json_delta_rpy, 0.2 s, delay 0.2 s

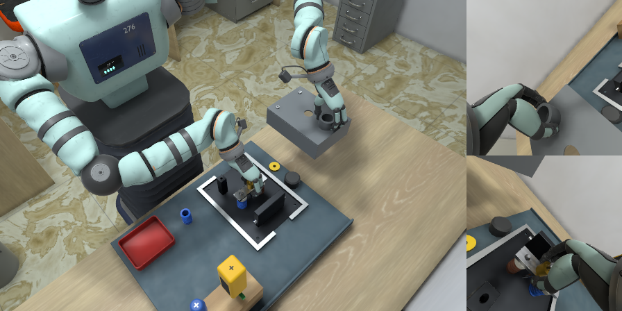R 487 80 82, 0 0 -100, 100 0 0, 22, tips 13 23 104, 18 57 105, 3 57 105. L 544 290 224, -3 0 -100, -100 0 3, 32, tips 12 -17 104, 17 -61 105, 3 -62 105. Base. Camera 864 -262 877, -49 37 -79, 66 75 -5

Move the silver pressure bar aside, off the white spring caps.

{"right": {"position": {"x": 0.2, "y": 0.3, "z": 15.3}, "grip": 0.08, "thumb": {"thumb_x": 0.1, "thumb_y": 1.0, "thumb_z": 0.2}, "index": {"index_x": -0.8, "index_y": -0.9, "index_z": 0.7}, "middle": {"middle_x": -0.1, "middle_y": -1.2, "middle_z": -0.3}}, "left": {"grip": 0.21}}
